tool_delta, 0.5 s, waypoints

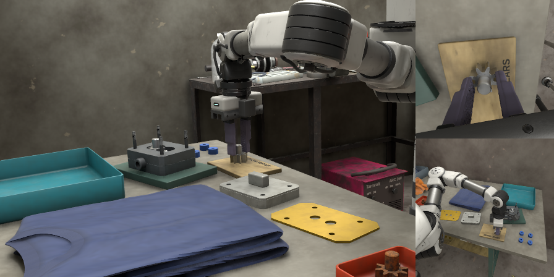R 53 287 1167, -1 100 1, 80 0 60, 29. Base. Camera 328, -1 22 98, 100 6 0

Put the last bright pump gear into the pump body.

R500500498501500499471 B500499500
